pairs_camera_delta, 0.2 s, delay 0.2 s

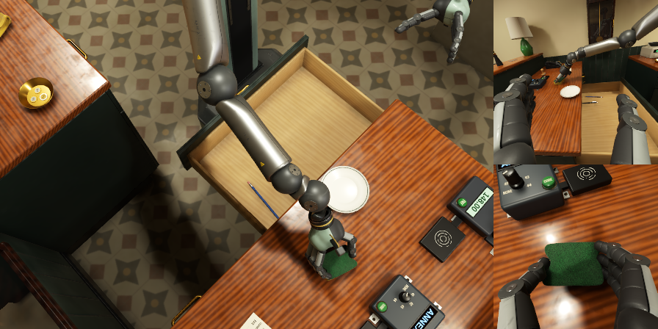R 236 259 1188, 33 79 52, -88 45 -13, 74, tips 0 -50 145, 23 37 146, 0 42 147, -23 42 147. L 464 -321 1153, -64 75 -16, -73 -53 43, 126, tips 0 76 145, 23 -74 147, 0 -74 147, -23 -74 147. Camera 1420, -3 -33 -94

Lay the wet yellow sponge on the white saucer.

R: position x=+1 y=-96 z=+4 rotation rx=-1.0 ry=-0.6 rz=-3.7 grip=-15 thumb thumb_x=+0 thumb_y=+5 thumb_z=+0 index index_x=+0 index_y=+0 index_z=+0 middle middle_x=+0 middle_y=-3 middle_z=+0 ring ring_x=+0 ring_y=-5 ring_z=+0 | L: position x=-2 y=-1 z=-1 rotation rx=-0.1 ry=+0.1 rz=+0.0
